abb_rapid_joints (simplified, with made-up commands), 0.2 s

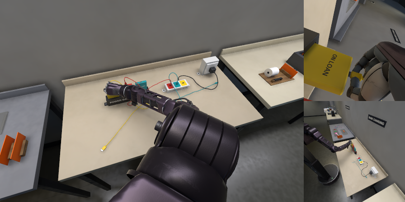R joints 4 40 -5 70 -33 12 1, 546 -435 134, 77 -54 -35, 61 78 14, 0, tips 12 32 88, 15 48 91, 5 38 53, -9 36 47, -18 35 43. Torso joints 805. Base. Head -61 53. Camera 83 -66 718, 29 -53 -80, -88 -48 0
MoveAbsJ [4.0,40.3,-5.0,69.8,-32.8,12.0,1.2], v10, fine, tool0;
g_MoveTo 0.0;
Set_thumb [11.9,31.9,88.5];
Set_index [15.3,48.5,91.2];
Set_middle [5.4,37.9,53.1];
Set_ring [-8.8,35.7,47.3];
Set_little [-18.2,34.8,42.8];
Set_torso [804.6];
Set_base [0.0,0.0,0.0];
Set_head [-61.3,52.7];

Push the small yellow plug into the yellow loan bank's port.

MoveAbsJ [4.4,41.4,-7.0,68.4,-32.1,12.0,3.2], v40, fine, tool0;
Set_thumb [18.6,54.9,72.4];
Set_index [21.0,25.1,72.4];
Set_middle [5.4,37.9,53.0];
Set_ring [-9.0,36.0,47.3];
Set_little [-17.6,34.0,43.4];
Set_head [-61.2,52.8];
